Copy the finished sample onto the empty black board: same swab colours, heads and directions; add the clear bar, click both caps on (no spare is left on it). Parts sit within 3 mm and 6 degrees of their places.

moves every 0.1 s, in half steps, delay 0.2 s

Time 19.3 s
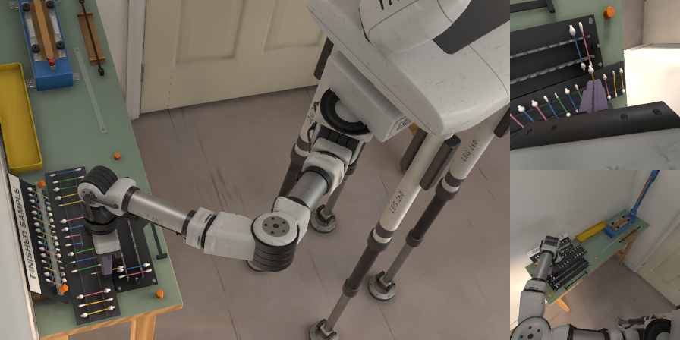C557 R479904435510594467527465410001e557839422

R523516518
hold
hold
hold
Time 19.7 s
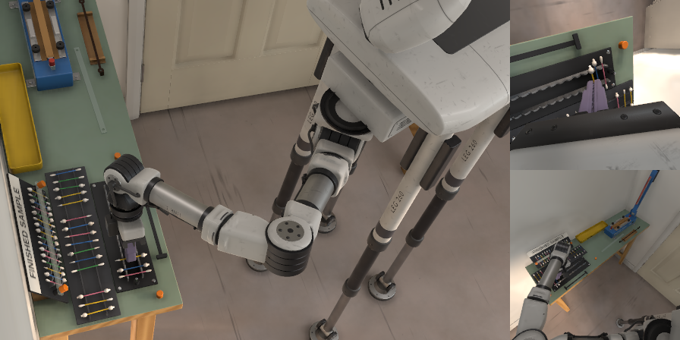C557 R489907443510594467527465410001e562838420

R500512500
R500522500
R500524500
R500518500
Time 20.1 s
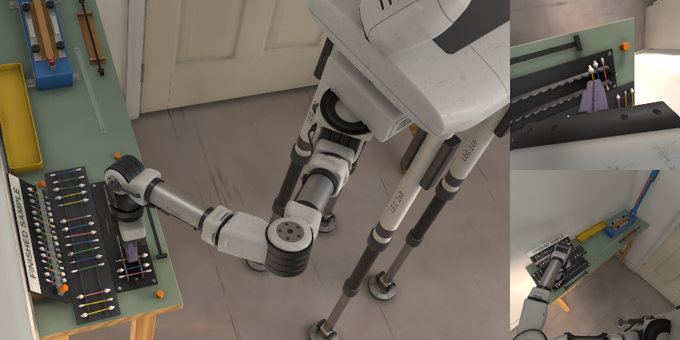C557 R489907443510594467527466410001e562838420

R500510500
R500504500500500500510
R500502500500500500507
hold
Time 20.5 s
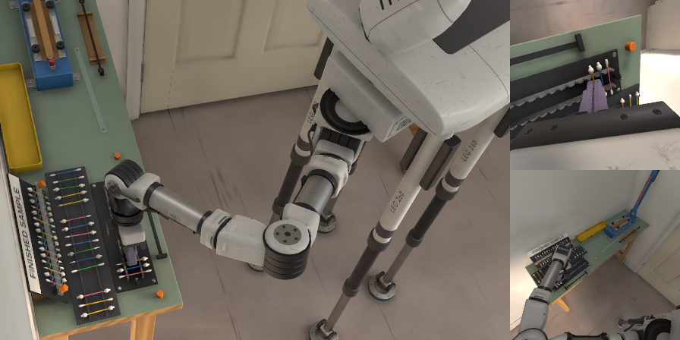C557 R489911443510594467527466410001e561840420

R500500500
hold
hold
R500498500
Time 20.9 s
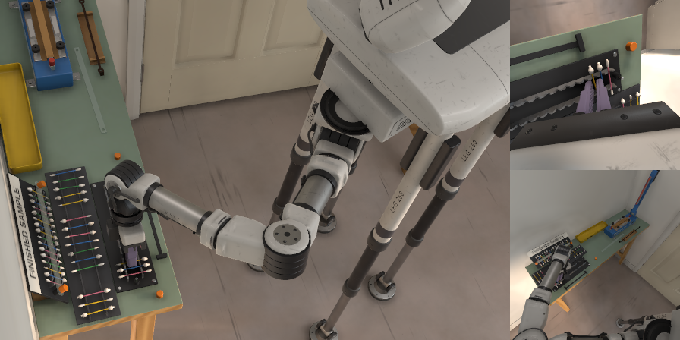C557 R489912443510594467527466410006e561840420

R499488504
R497476507
R491470507
R480472501500498500504
R452480491500496500500
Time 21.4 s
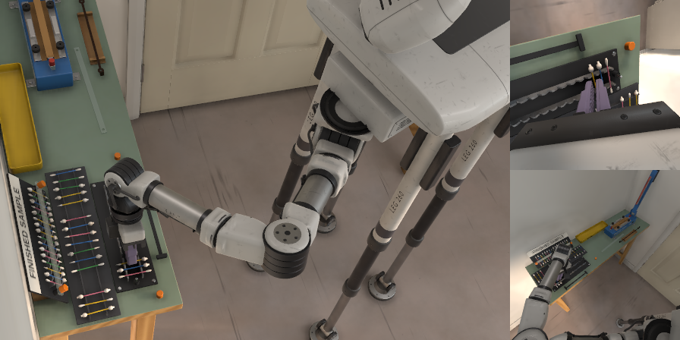C557 R489908444510594467527466410006e561838420

R424488485499496502500
R408496482499496502500
R411500481499496502500
R432510486
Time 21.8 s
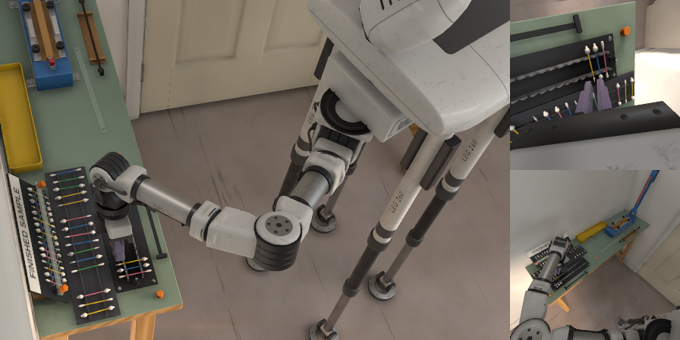C557 R480905443511594467529466411010e555838423

R461516491499498502500
R484514496
hold
hold
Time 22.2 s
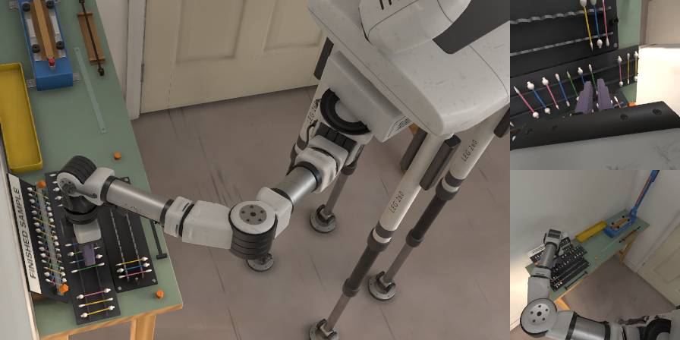C557 R466906440511594467531466411010e545841430

hold
R500514496
R501526492
R504528491
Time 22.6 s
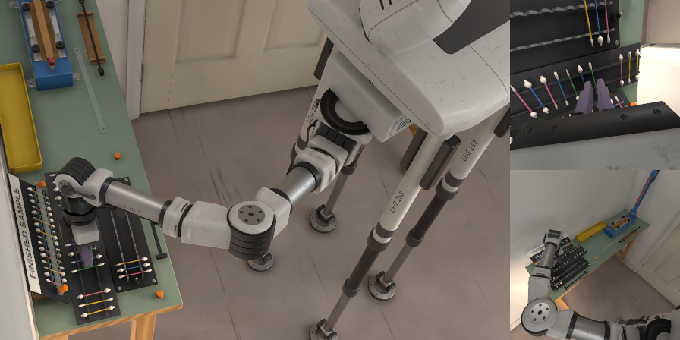C557 R466907440511594467532466412010e544841430

R503520493
R501510496
hold
hold
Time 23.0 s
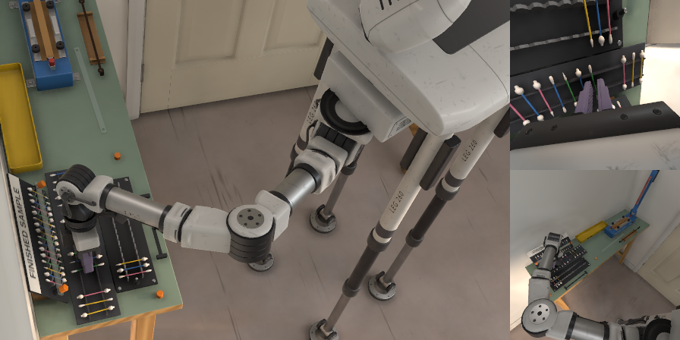C557 R466912438511594467532466412010e545843429

R500500500500500500490
hold
hold
hold
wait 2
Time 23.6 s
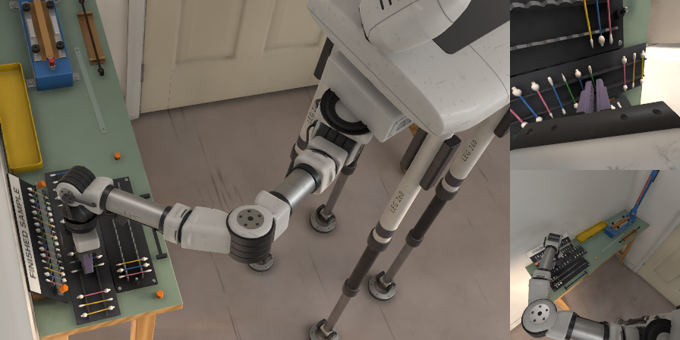C557 R466912438511594467532466412002e545844429

R500492500
R500478500
R504470501500502500500
R509468504
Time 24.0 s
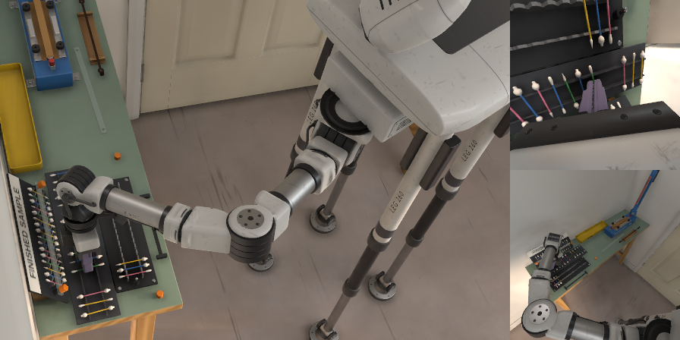C557 R466911438510594467532466412001e545843429

R530476512
R557482523501502498500
R580490532501504498500e553488470
R589496536501504498500e558490469
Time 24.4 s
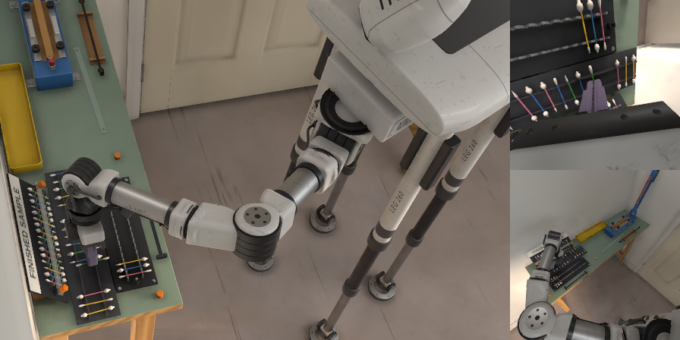C557 R470905440510594467531466411001e547840428

R576506531501504498500e549496475
R552514521
R526516510
R509510504501500498500
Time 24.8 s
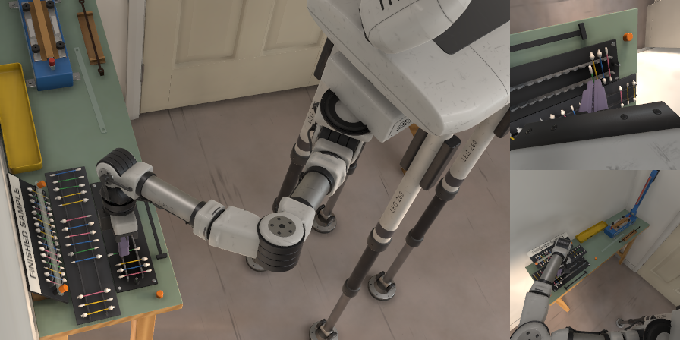C557 R487906446510594467528466410001e559838421

hold
hold
R500512500
R500522500
R500524500
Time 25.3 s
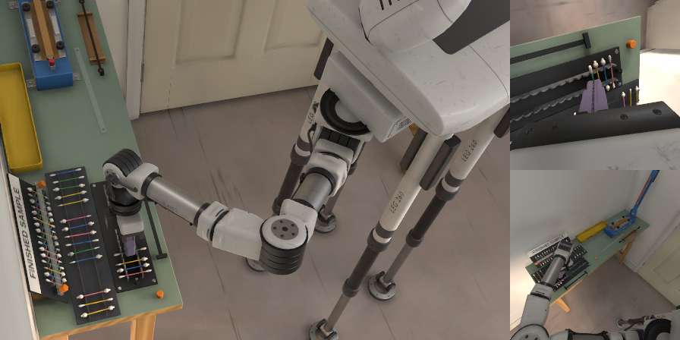C557 R488907447510594467527466410001e559838421

R500516500
R500510500
R500506500500500500510
R500502500500500500507
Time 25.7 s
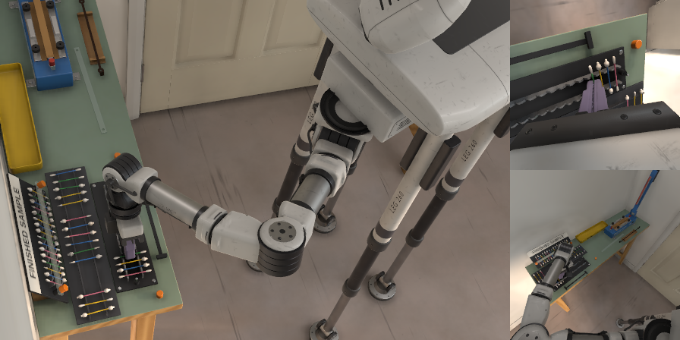C557 R488911447510594467527466410001e559840421

hold
hold
hold
hold
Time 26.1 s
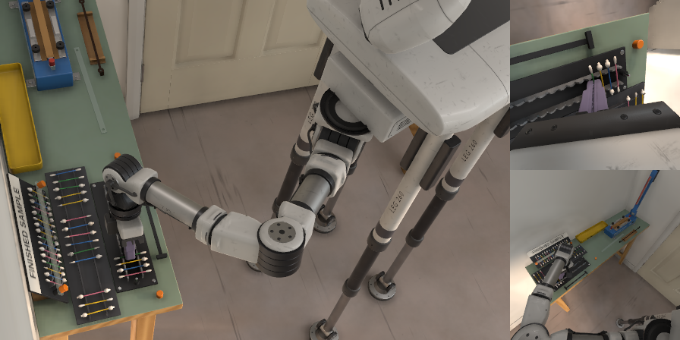C557 R488911447510594467527466410003e559840421

R500498500
R499488504
R496476509
R491468511
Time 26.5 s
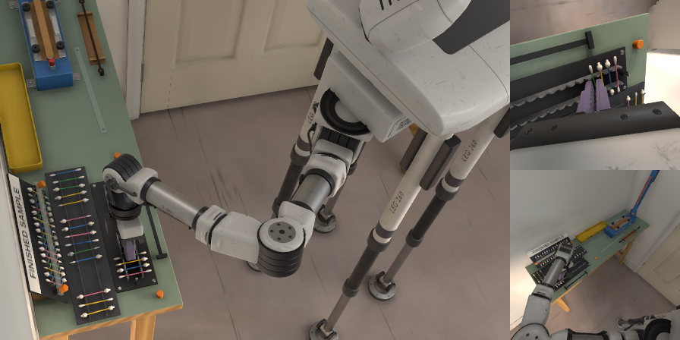C557 R488911447510594467527466410006e559840421

R481470516500500500504
R455480531
R428490551
R411496561
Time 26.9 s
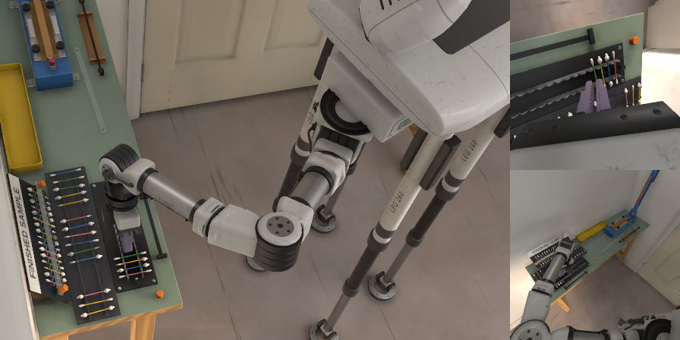C557 R484905451510594467527466410006e554838424

R408500562499498502500
R411500561
R416502559
R437510544
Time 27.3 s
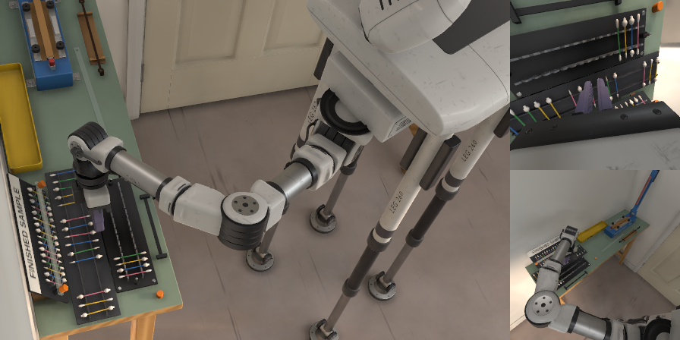C557 R465904463511594467528465411010e536840437

R462518526
R484514508
hold
hold
